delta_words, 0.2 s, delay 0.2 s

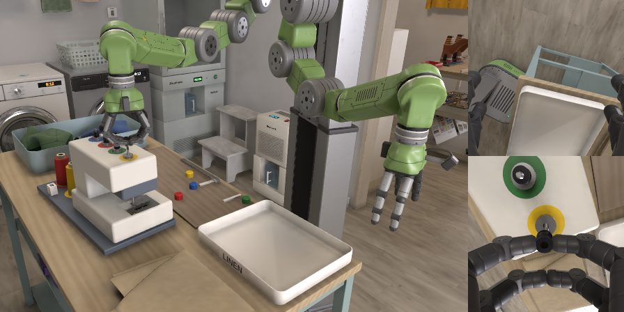R -263 375 943, 0 100 0, 93 0 36, 10, tips 18 -14 130, 18 12 130, -18 7 127, -18 -6 128. L 349 424 737, 0 100 0, -61 0 -79, 126, tips 18 74 147, 18 -74 147, -18 -74 147, -18 74 147. Base. Camera 1422, 1 39 92, 100 -1 0

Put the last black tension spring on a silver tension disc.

R right 2 down 9 tipaway 0 close 10t500505497i501491495m500499499r500501499 L right 0 B500500500
